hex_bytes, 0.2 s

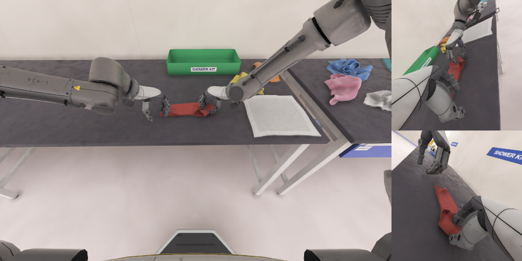R 55 458 536, -21 97 14, -80 -25 54, 26, tips 15 29 134, 25 71 135, 7 72 135, -12 72 132. L -149 409 436, 1 100 0, -74 0 -67, 40, tips 14 -23 134, 25 -79 135, 6 -79 135, -11 -79 132. Base. Head 0 49. Camera 481, 0 75 66, 100 0 0

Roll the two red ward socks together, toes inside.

800800800800800800C357FC80E7FF7FF7D87FC8008008008007E68008008008008008008009D3800800800800800800800800800800800800800800800800800
